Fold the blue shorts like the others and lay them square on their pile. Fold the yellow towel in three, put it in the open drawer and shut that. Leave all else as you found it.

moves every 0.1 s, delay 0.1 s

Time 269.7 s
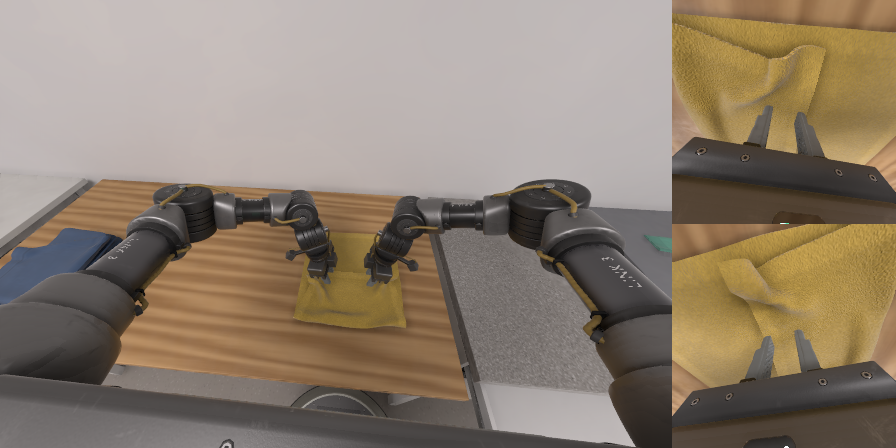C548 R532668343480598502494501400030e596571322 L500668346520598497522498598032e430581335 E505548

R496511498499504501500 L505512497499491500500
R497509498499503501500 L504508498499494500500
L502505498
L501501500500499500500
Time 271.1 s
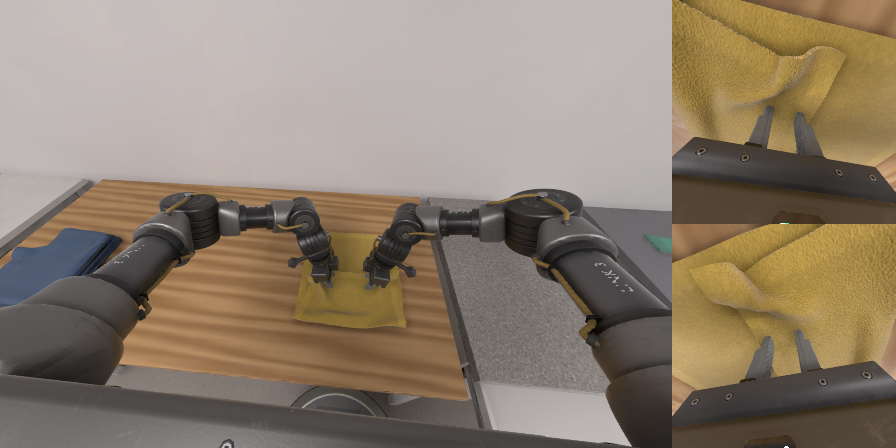C548 R532672342479598502488500401030e597575321 L501672345521598497512500599030e430585334 E505548

R515500500e512496497 L485500503
R517500500e513495497 L483500504
R519501500501500500500e514496496 L482501504e484495499
R521501501 L480501505
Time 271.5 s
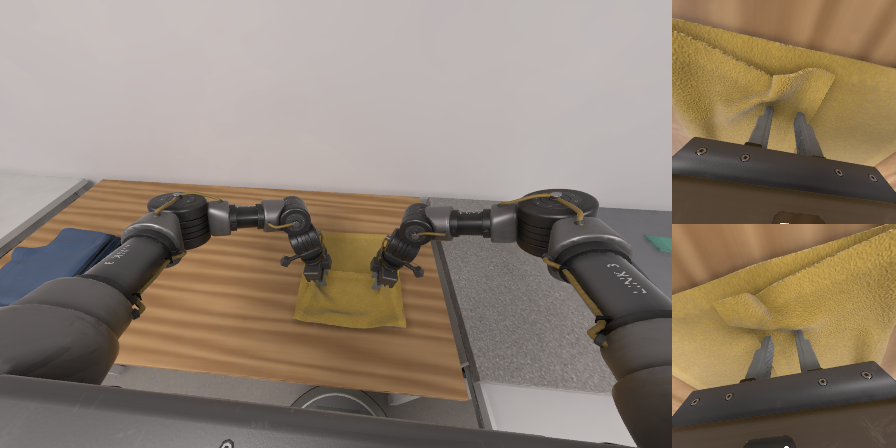C548 R538672342479598502488500401030e601574320 L495672346521598497512500599030e425585333 E505548

R524500501 L477500505
R528500500 L474500506
R532500500 L470500507
R536500500 L467501509
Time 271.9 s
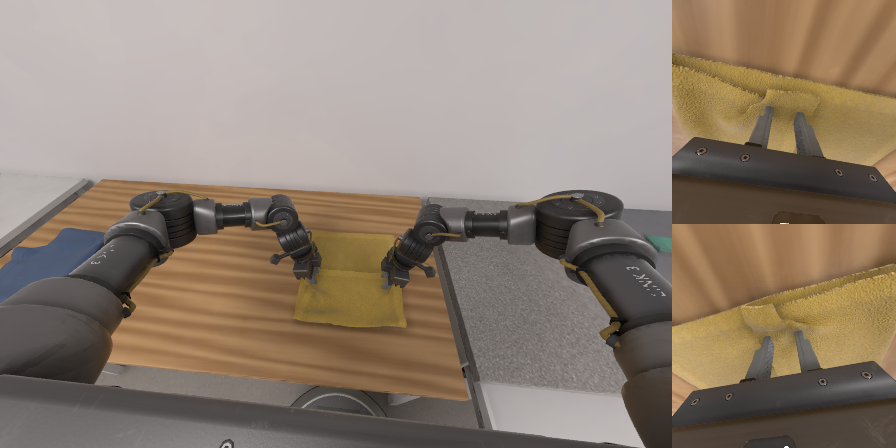C548 R547672343479598503488501401030e609573317 L487672348521598497512500599030e418583333 E505548

R534500502500500499500 L469501508
R529500503500500499503 L475500508500500500504
R520499507 L483498506
R511497510500499499505 L491496506501501500508
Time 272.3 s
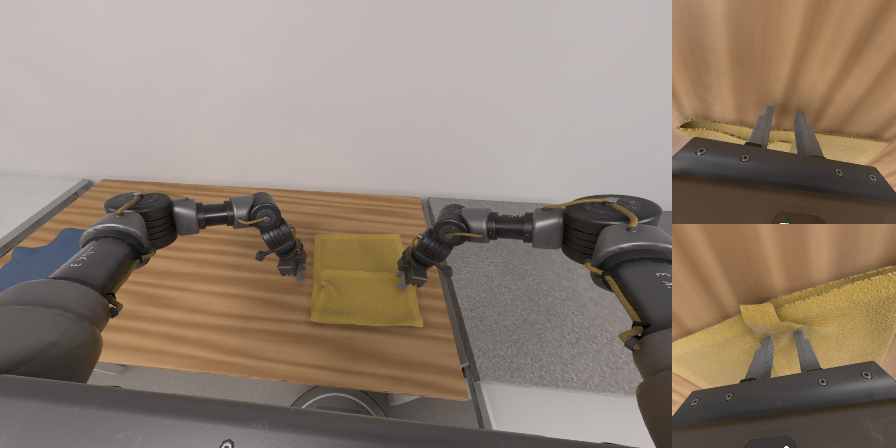C548 R559672343479598503488501401033e617571313 L475672351521598497512500599030e409582330 E505548

R506492513500496498500 L497492507501504502500
R503487514500494497504 L499487510501506503504
R503483514501493496500e491482508 L501483512501507503500
R501482513501492496503e490481508 L501481513502508504504
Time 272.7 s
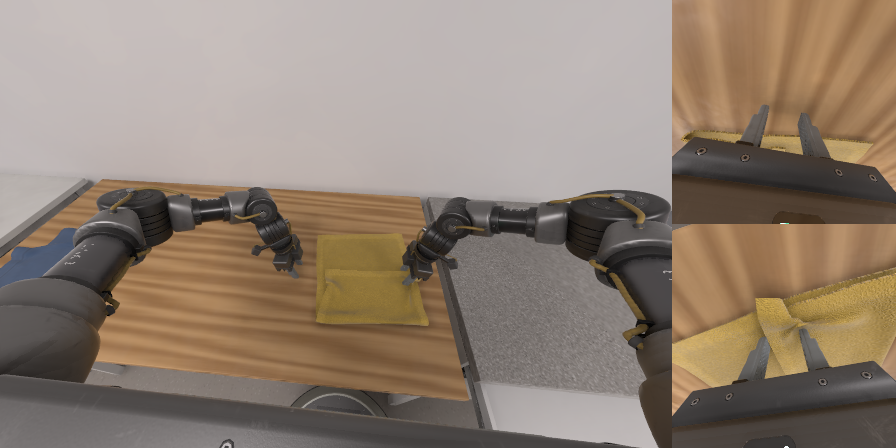C548 R563670347481598502493501400042e617568314 L473670354519598498516499599042e409579331 E505548

R501480513501492496500e487481510 L502480514502508504500
R499480512501492496500 L502481514502508504500
R498481512501492496500 L503482513501508503500
R499483511501492496505 L503483512501508503504
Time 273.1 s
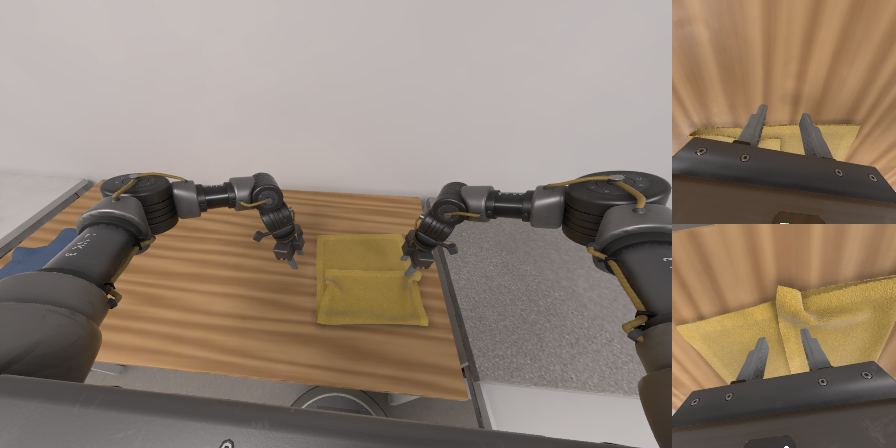C548 R563663352486599502503502400045e612562317 L473663359514599498526498597046e413573334 E505548

R497484510500493497500 L502484511501507503500
R498486509500494497500 L502485511502506503500
R498491506500496498500 L501491507501504502500
hold
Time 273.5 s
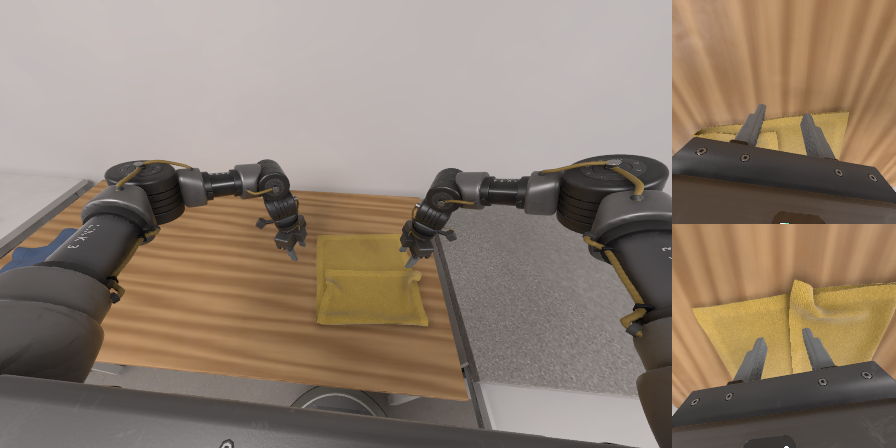C548 R562657356490600501513502401050e608557319 L474657364510599499535498594050e418568336 E505548

hold
hold
R499500501501496499500 L504500498501501501495
R499501502501492498500 L509500495501503502487
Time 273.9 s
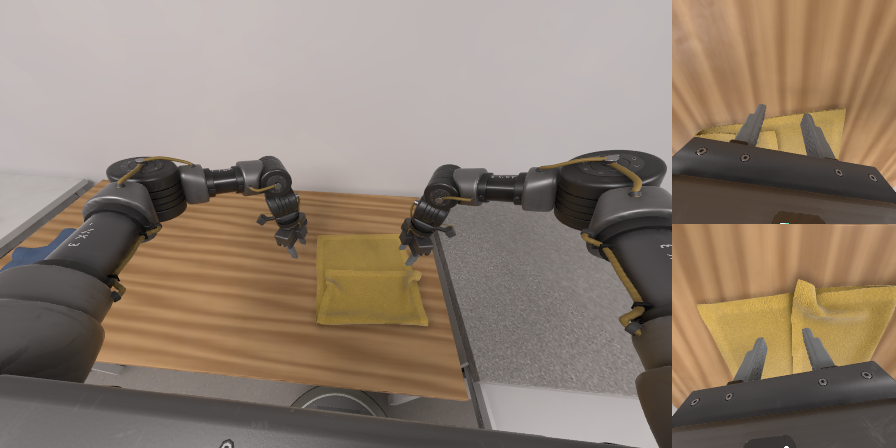C548 R562656357491600501514502401050e607556320 L474656365509600499537498593050e419567337 E505548

R498502504500487497500 L514502493501505503500
R498503505500485497500 L517503492501506504489
R498505506500483496500 L522506490501507504500e528495506
R497508506501482496500 L525508488501508504487e532492506
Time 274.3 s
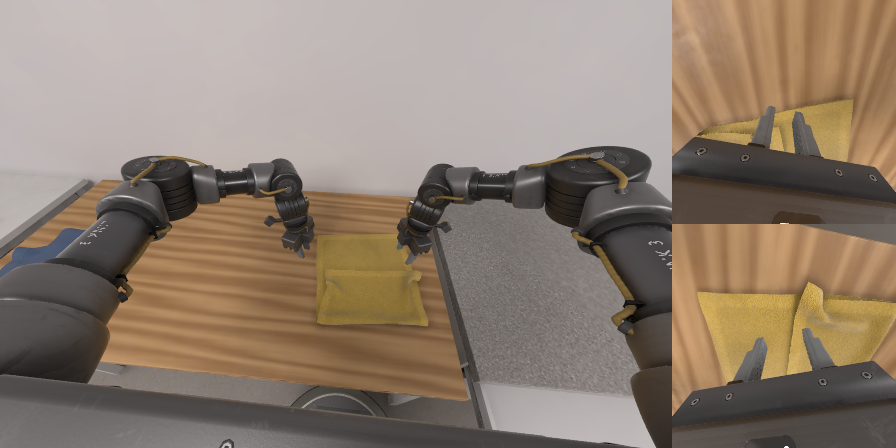C548 R562657359495600500531502405050e603556321 L480657362505600500543498590025e424568338 E505548

R497511507501480497500 L527510487501510504500e535495505
R496513507500480498500 L529512486500511503495
R496515506500481498500 L529515485500511502500
R494517506500483498500 L529516486500511501495
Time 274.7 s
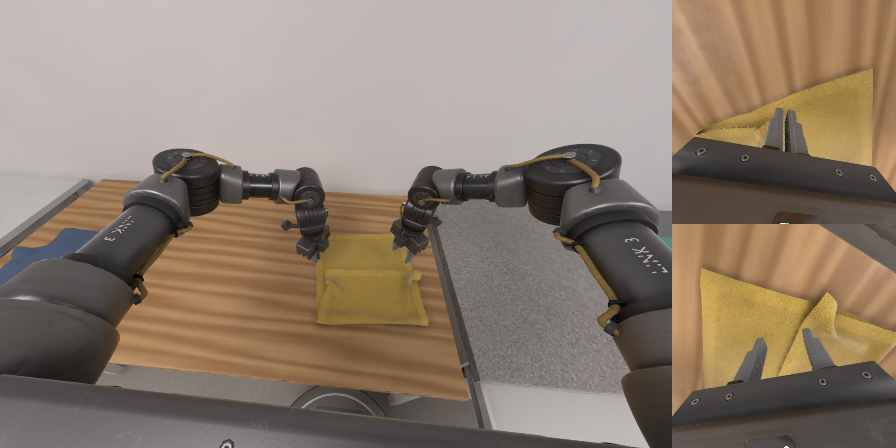C548 R560660361499600500555501416050e597556324 L490660357500600500555500584005e436566340 E505548

R495520505501486499500 L525517487500510500500
R495521504501489500500 L522518489500510500500
R496521503500491500500 L518518490500508500500
R497519502500493500500 L515516492500507500500
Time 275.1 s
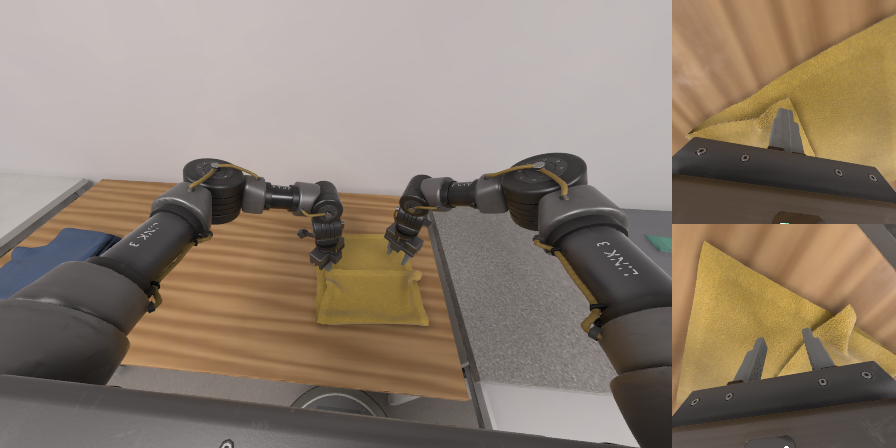C548 R558668363500600500569500428050e591561325 L500667352500600500565500576000e447570339 E505548

R498512501 L509510496
hold
hold
R500499500 L500499499
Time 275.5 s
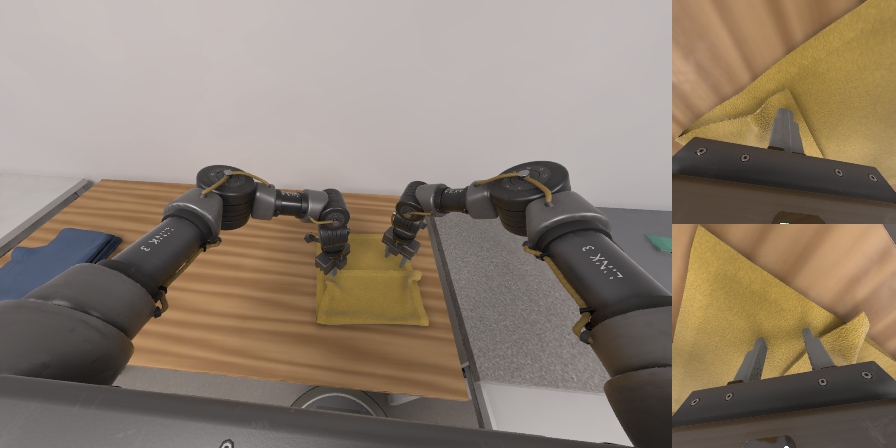C548 R558672364500600500572500431050e588565325 L503671351500600500569500573000e451573337 E505548

hold
R500500500
R500502500
R500503500
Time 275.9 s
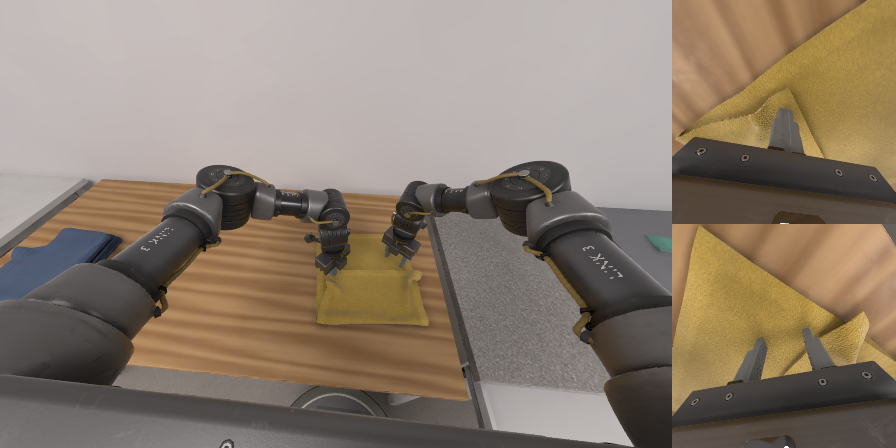C548 R558672364500600500572500431050e588564325 L503671350500600500569500573000e451573337 E505548

R500503500
R500503500
R500503500
R500504500
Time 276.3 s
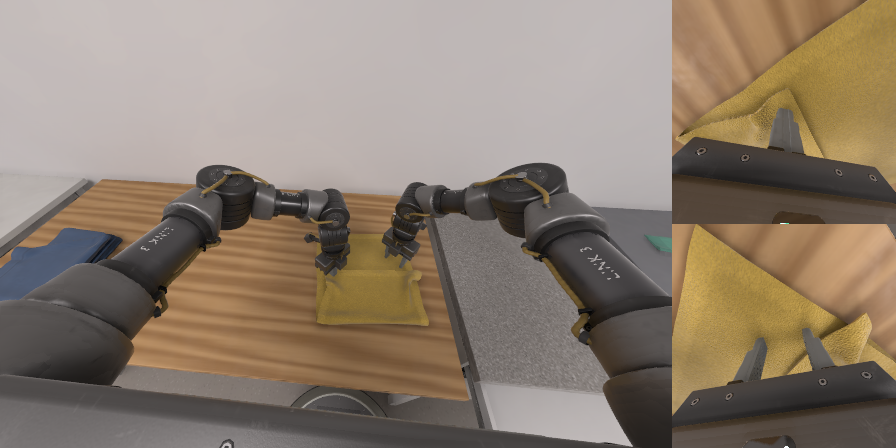C548 R558674364500600500572500431050e588565325 L503671350500600500569500573000e451573338 E505548

R500503500
R500503500
R500500500
hold
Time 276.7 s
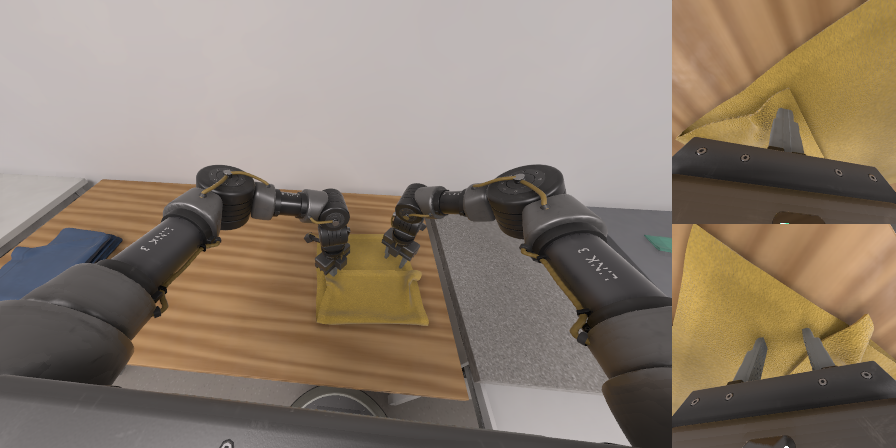C548 R558674364500600500572500431050e588566325 L503671351500600500569500573000e451573338 E505548

hold
hold
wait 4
L500501500
L500502500
